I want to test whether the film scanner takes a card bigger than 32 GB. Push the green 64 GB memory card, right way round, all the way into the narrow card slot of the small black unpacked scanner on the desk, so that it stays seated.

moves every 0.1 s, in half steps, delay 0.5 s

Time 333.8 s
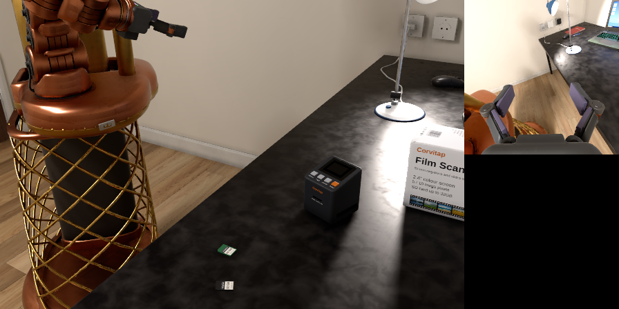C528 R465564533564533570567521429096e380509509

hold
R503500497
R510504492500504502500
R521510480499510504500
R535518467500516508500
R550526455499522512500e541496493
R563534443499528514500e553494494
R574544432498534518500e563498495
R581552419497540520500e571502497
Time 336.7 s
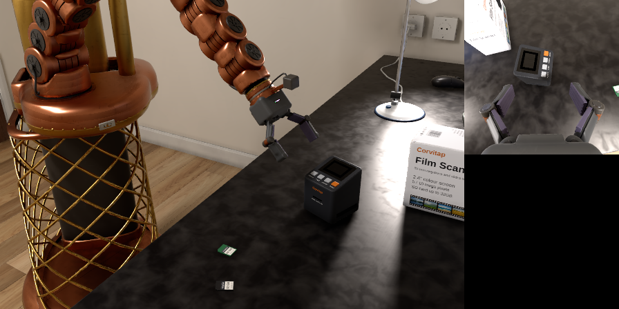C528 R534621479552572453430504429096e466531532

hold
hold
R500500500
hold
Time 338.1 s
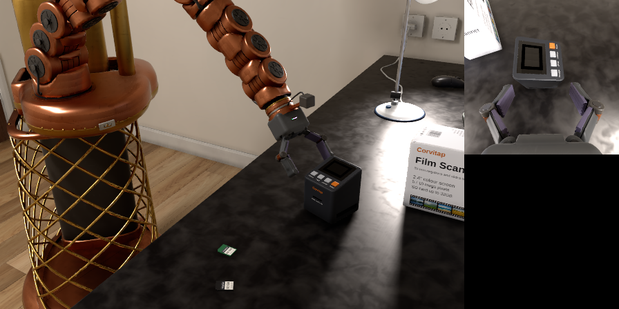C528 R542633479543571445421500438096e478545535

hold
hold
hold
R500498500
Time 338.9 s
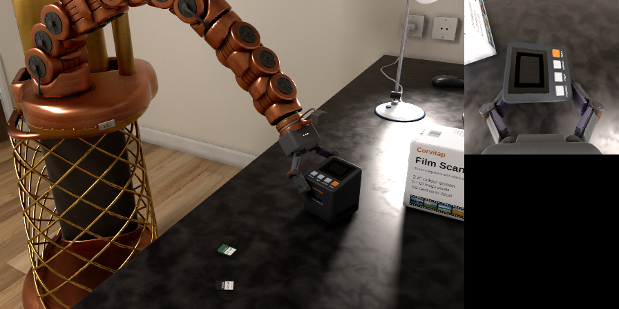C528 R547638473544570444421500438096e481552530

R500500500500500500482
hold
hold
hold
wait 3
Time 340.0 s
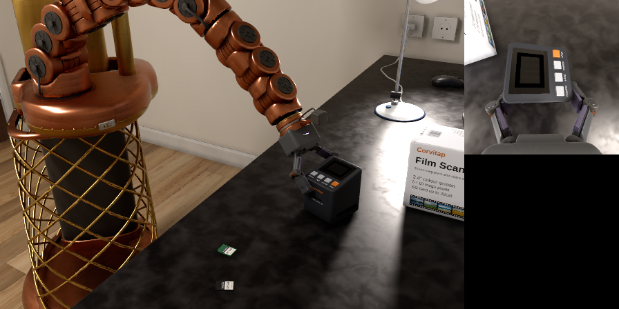C528 R547638473544570444421500438088e481552531

R474478498509480506500
R472484497507476506500
R466486494501474502500
R466484494499472498500
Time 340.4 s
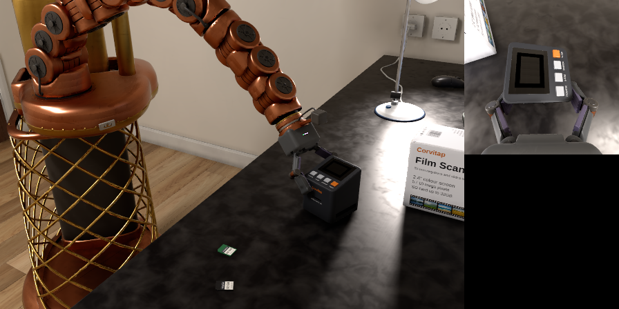C528 R546638473544571446423499437088e481552530

R480482497498478493500
R490486498496486493500e491486496
R488500499497490495500e502494509
R475514500499490498500e500504510
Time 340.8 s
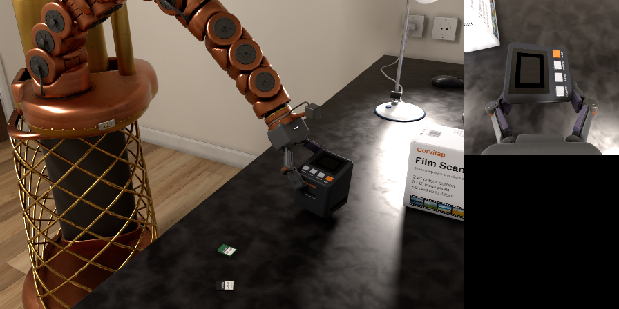C528 R540633472548576456433500426088e473545523

R473512500499488496500e489506503
R480504497497490495500
R484498496497490495500
R476498496496482493500
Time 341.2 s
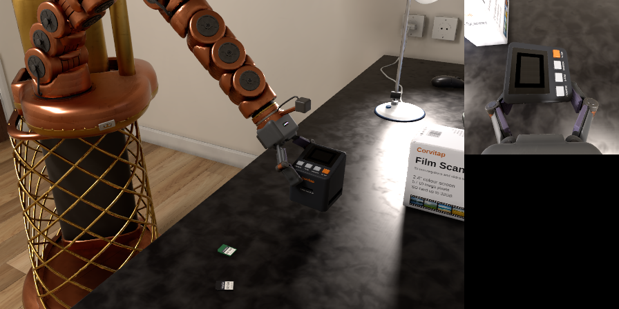C528 R538630471557573461443500418088e466541518

R466496494495472488500
R457498490496468491500
R455502491501466496500
R456502493502464500500
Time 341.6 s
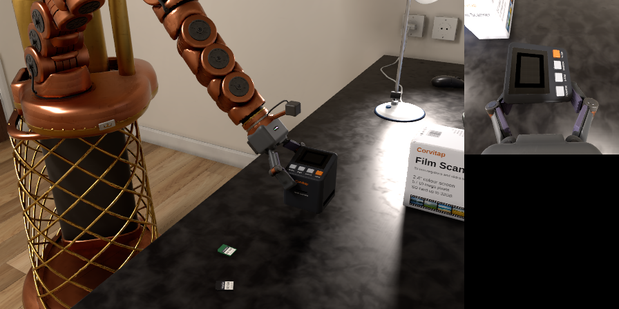C528 R534632472561571464449500414088e465542520

R455500491503462505500
R455500491502462507500
R453502491501462506500
R454502493501462504500
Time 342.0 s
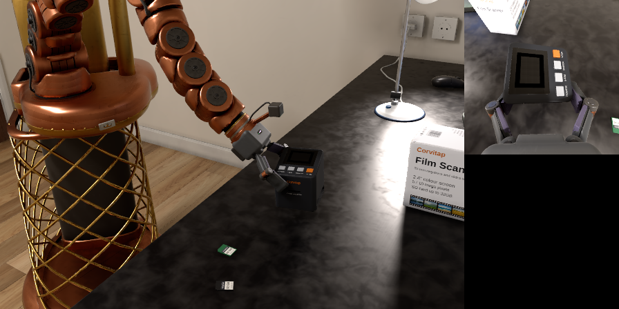C528 R527631470571566474467499406088e459543516

R455500489501462502500
R455500491501462502500
R455500489500462502500
R455500489500462500500
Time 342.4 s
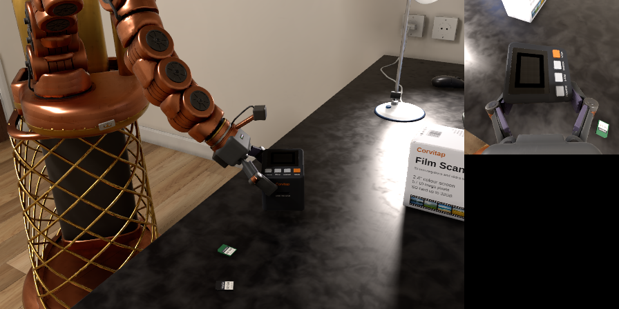C528 R518631469573568495493500400088e448542503

R457502492500462498500
R457504492500462498500
R459504490500462500500
R457508492502462500500
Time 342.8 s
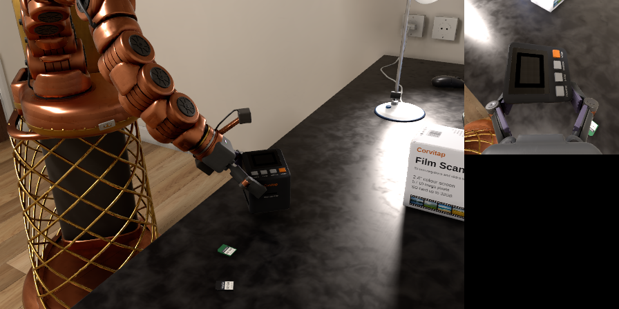C528 R509631467569570515521500402088e440544493

R459508490502462499500
R463516491502464499500
R467520490500468500500e475564461
R472524495500476500500e481558469
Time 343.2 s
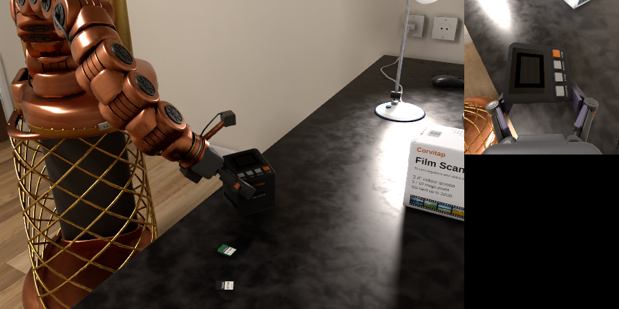C528 R500632466563571533547500412088e431549482

R481522495500484498500e487546478
R490516498502492499500e497526487
Re499510496
hold
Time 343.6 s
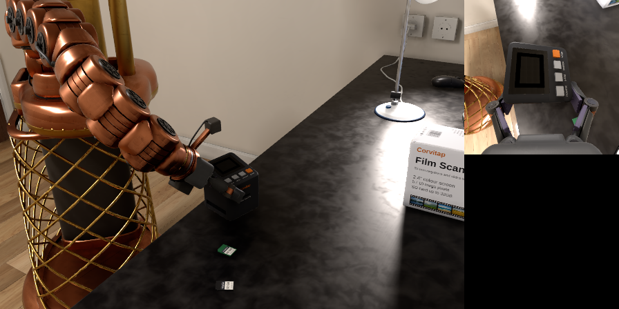C528 R492634464551571549569500427088e425558472

hold
hold
hold
R502500500500500500510
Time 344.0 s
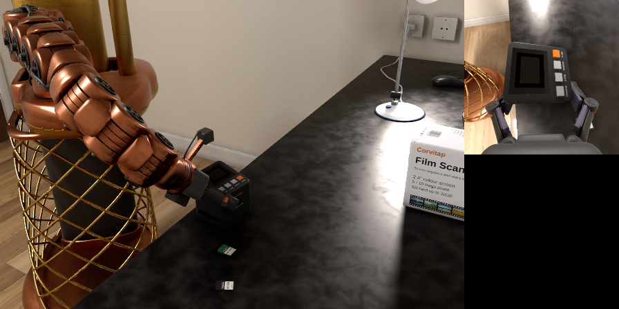C528 R489638463546570554576500435088e423568467

hold
hold
hold
hold
hold
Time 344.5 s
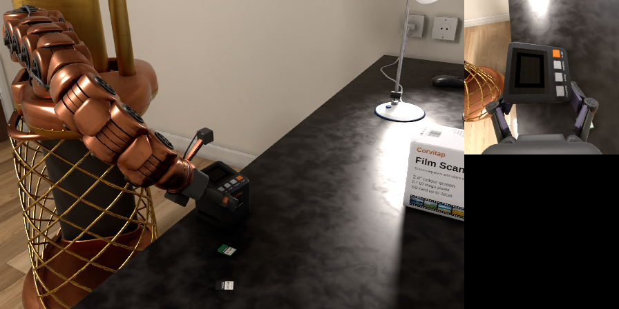C528 R489638463546570554576500435088e423568467

R495476497493506504500
R492454492487514511500
R488440491486518515500
R490442489487518513500
R490444491491520510500
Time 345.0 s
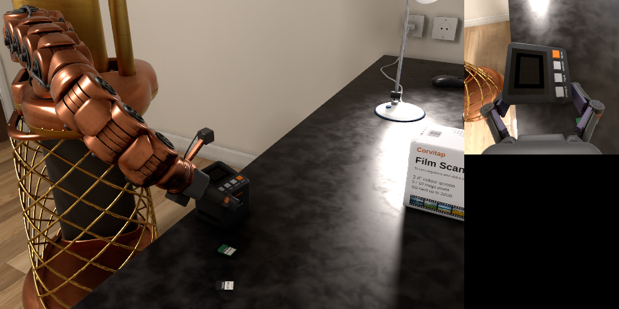C528 R489638463546570554576500435096e423568467

R493450488494524509460
R496464485497528505460
R499472485497530503460
R504484484497534503460
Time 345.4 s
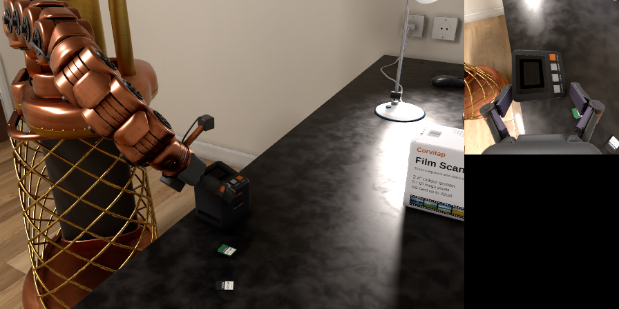C528 R488631462546577545570500429096e424554472

R508488483497536503467
R510496486499538504500
R509494482499538504500
R508492483499536504500
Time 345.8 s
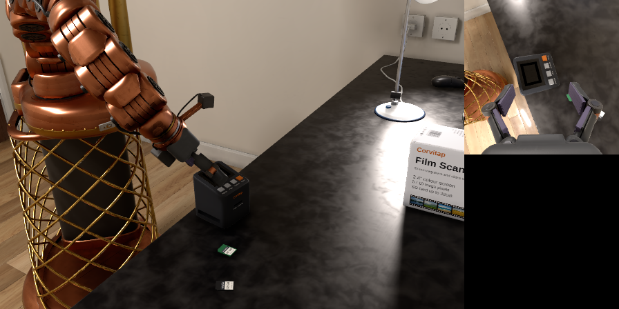C528 R486620460548581533557500418091e425539480

R509492482499536504500
R511492482497538503500
R509494482497538503500
R508494483499538504500
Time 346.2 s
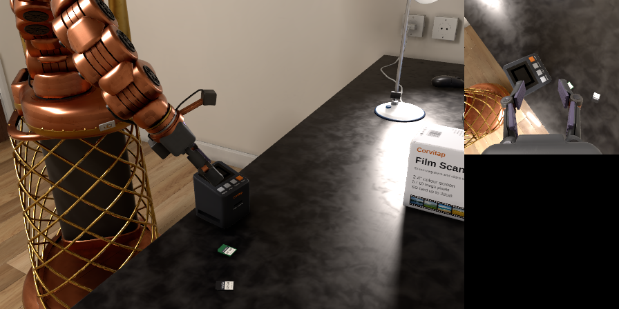C528 R487618456553583519534500406057e427533486

R509492482499538504500
R511494482499536504500
R512500478499536504486
R516512469501534504500
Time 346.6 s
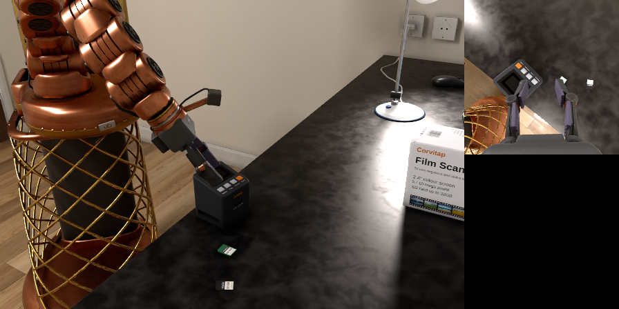C528 R489616452554584505507501400051e429529491

R521524458501532506500
R524542450504528509500
R526554453505522512500
R520564460507518514500
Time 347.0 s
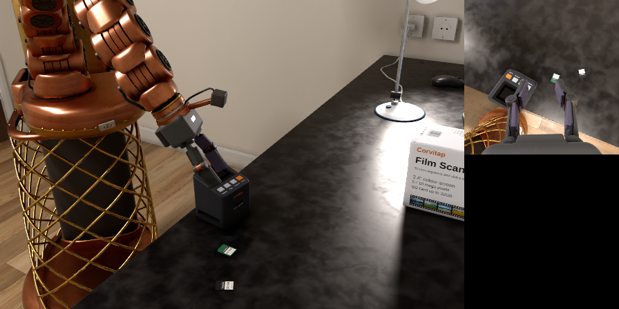C528 R491615448551585490480500402050e433527497

R513566472508514518500
R505568487509512521500
R499566494509510521500
R496542499507506514500
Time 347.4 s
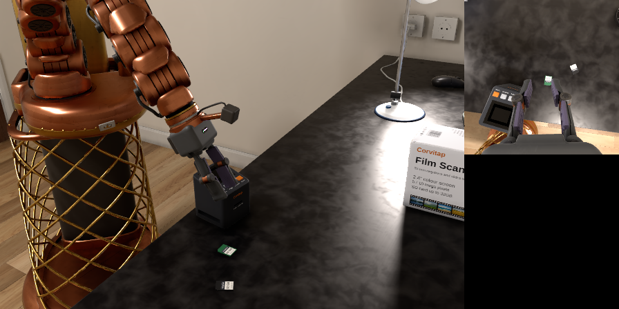C528 R495620440543588481459501409037e438533495

R496516499
hold
hold
hold
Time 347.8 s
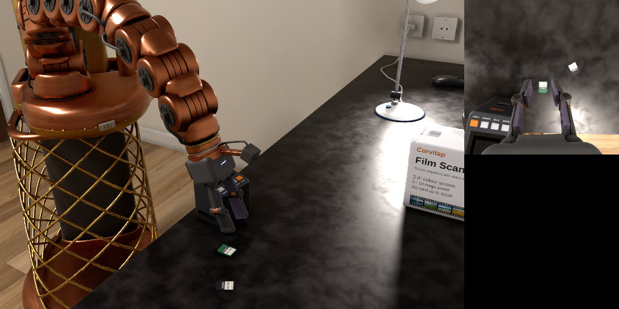C528 R499633434529594483449500414037e443549485

hold
hold
hold
hold
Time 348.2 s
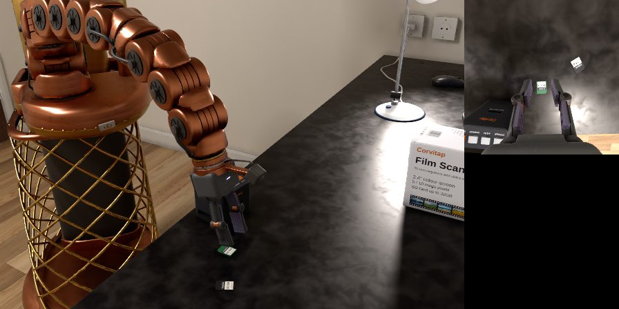C528 R498639434523596485446500416037e445554483

R502516500
R502532500
R502536500
R500528498
R500524498e509510498
R500520500e510504500
R500512502
hold
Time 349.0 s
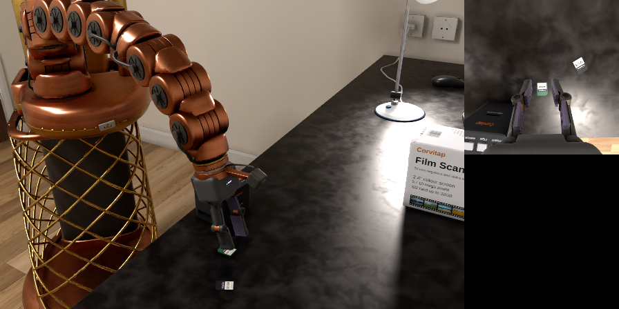C528 R498642434523596486447500415036e446557482

R498504501500500500480
hold
hold
R500506502
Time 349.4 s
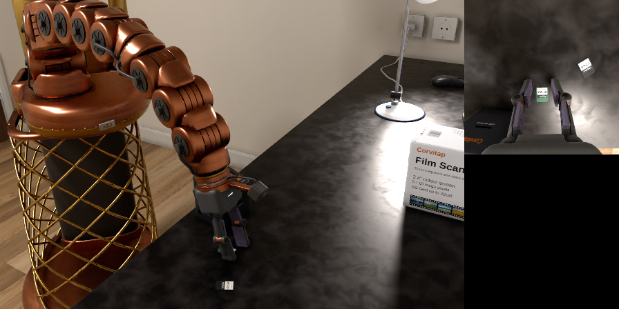C528 R499648434523596485447500415037e447560482

hold
hold
R500506500500500500493
R500506500500500500504
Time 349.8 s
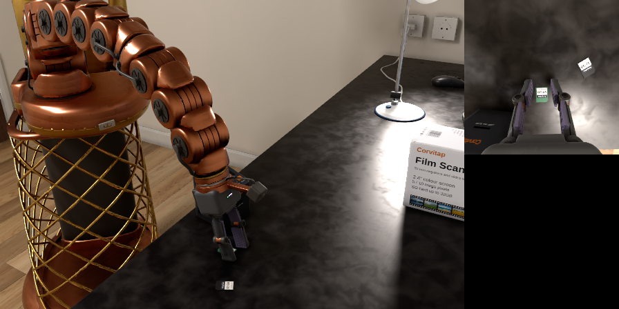C528 R499647434524596485447500416031e447559482

hold
hold
hold
hold
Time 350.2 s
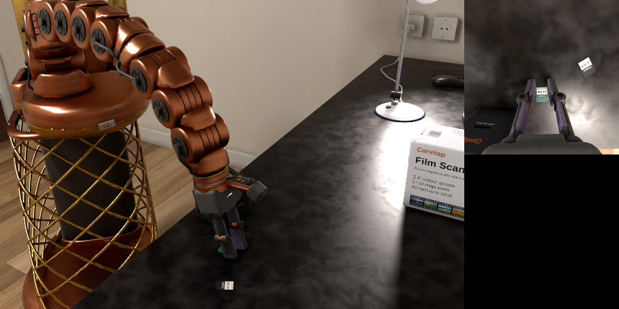C528 R499647434524596485447500416023e447559482

R500480500
R501456502500502500500
R505446512
R511460521501504502500
R519476533502508500500
R525484541500510500500
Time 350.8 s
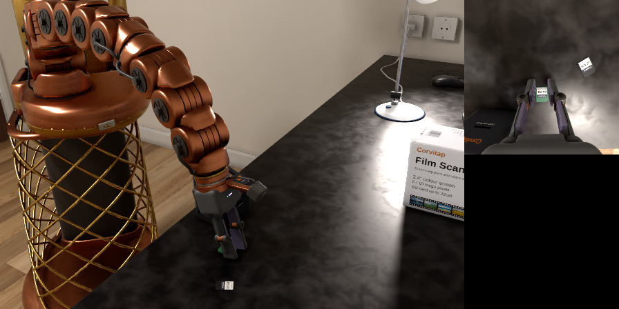C528 R499647434524596485447500416023e447559482

R525492541500508500500
R521498534500506502500
R518500529500506500500
R515498522500506500500e523484522
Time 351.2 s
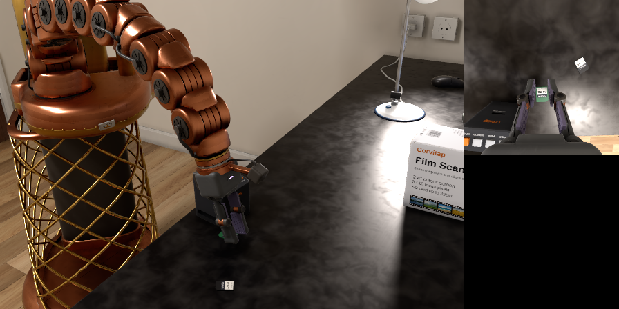C528 R500639436523596485445500416023e448552485

R511496515500506500500e525482516
R509500514e521486515
R507496512500502500500e517488514
R510492509500502500500e513492513
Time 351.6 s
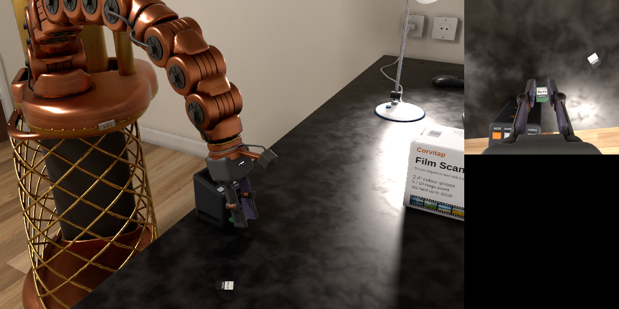C528 R505637444522596483440500420023e453548492

R510496511e512500519
R507500512500502502500e511504521
R508502516500504502500e510506525
R505500514e509506523
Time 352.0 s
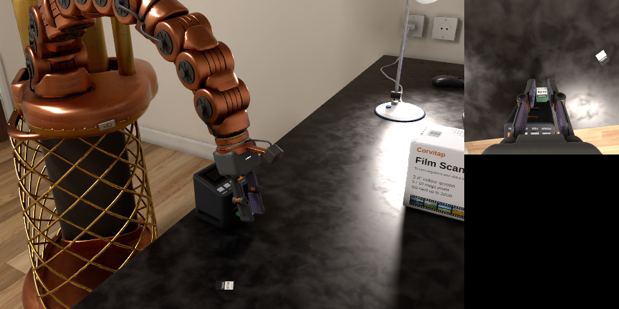C528 R507636448522596483437500422023e457545495

R501504513e505510520
Re503510513
hold
hold
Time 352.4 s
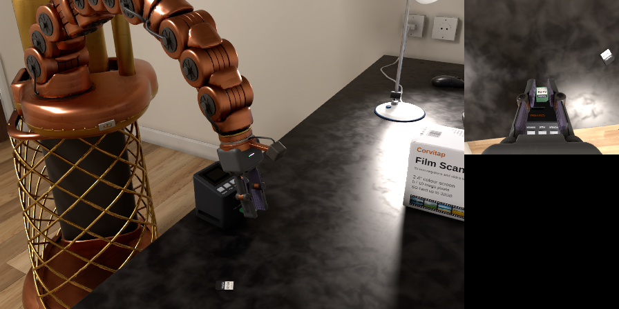C528 R509636450522596483436501423023e460544498

hold
R495498503500502500500
R488498507e490494508
R487498509500502500500e489496512
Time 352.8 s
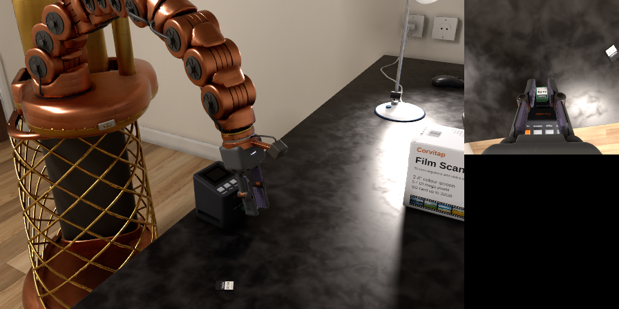C528 R510636453521596483435500424023e461546502

R489498510500502500500e491498512
R490500508e491500512
R490502508e492500508
R490502508e494500507
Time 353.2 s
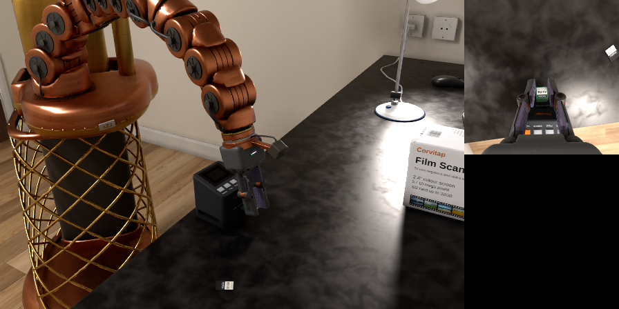C528 R509636453521596482435500424023e461546502

R487500509e492500508
R487500511e489500512
R485500511e489500510
R492500508
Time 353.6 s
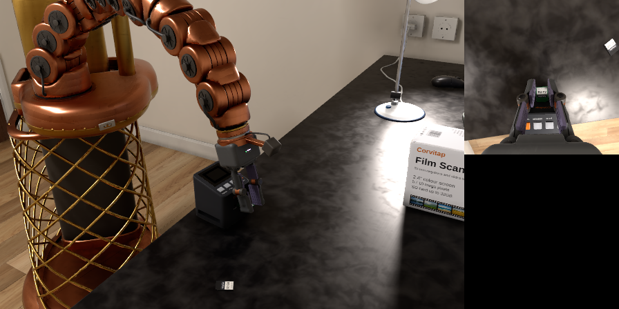C528 R507636455521596482434500425023e459545504

R497500503
hold
hold
hold
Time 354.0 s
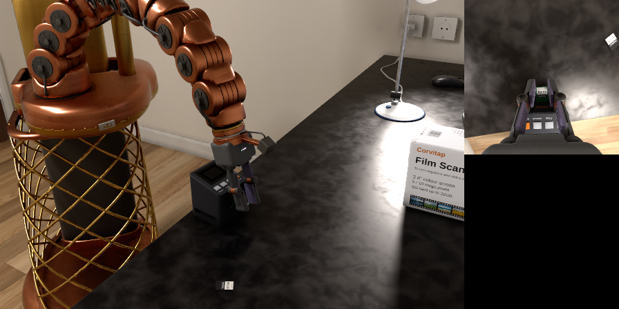C528 R505636456521596482434500425023e457545506

hold
R498498500
hold
hold
hold
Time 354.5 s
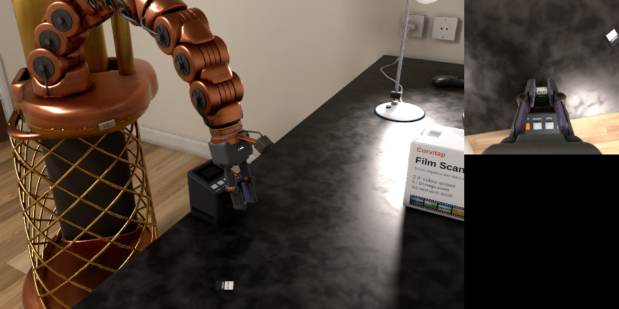C528 R504636457521596482434500425023e456545507

R506500493
R513500489
R511500490
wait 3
R497502503
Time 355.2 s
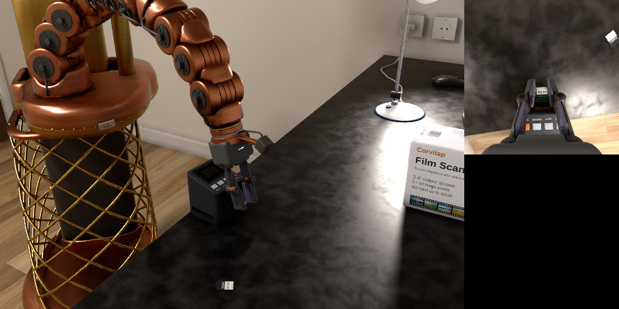C528 R504636457521596482434500425023e456545507

R494502507e496504509
R492502508e494508515
R492502506e495506513
R492502506e494502509
R492502508
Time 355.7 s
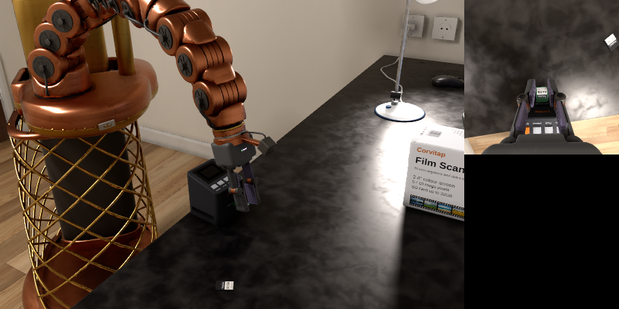C528 R505636456521596482434500425023e458546507

R492500508
R490498508
R486498509
R487498511
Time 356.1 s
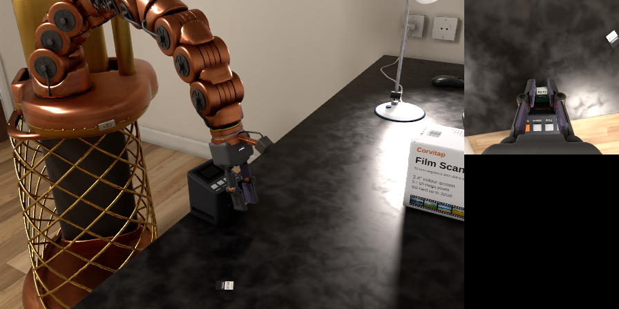C528 R504636457521596482434500425023e457547509

R492498508
hold
hold
hold
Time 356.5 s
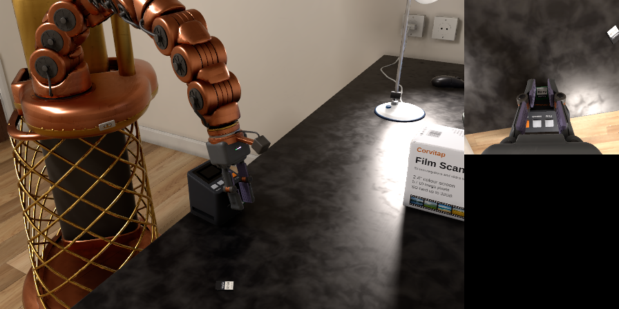C528 R502637459521596482434500425023e455547509

R496500501
R495500503
R495500505
R494500507e496502507
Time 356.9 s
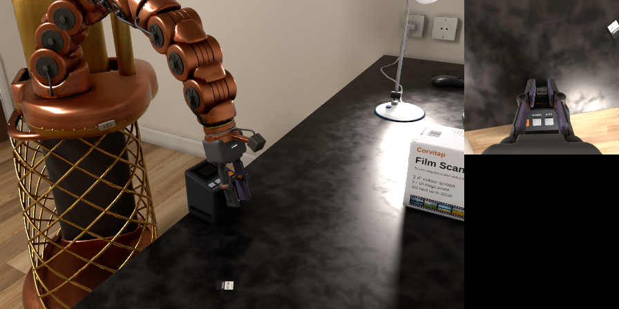C528 R501637460521596482434500425023e452546510

hold
hold
hold
R498500500500500500515
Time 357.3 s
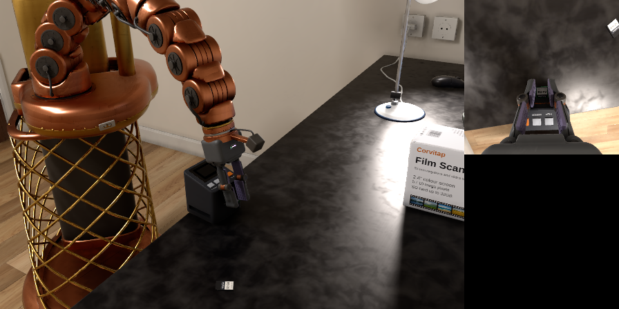C528 R500637461521596482434500425023e452545510

hold
hold
hold
hold
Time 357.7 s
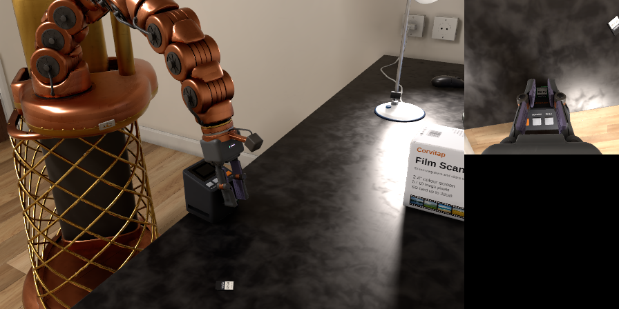C528 R499637461521596482434500425023e451546511

hold
R500494498500498500522
R502470499499492498500e484472488
R502442499497484497540e473450485
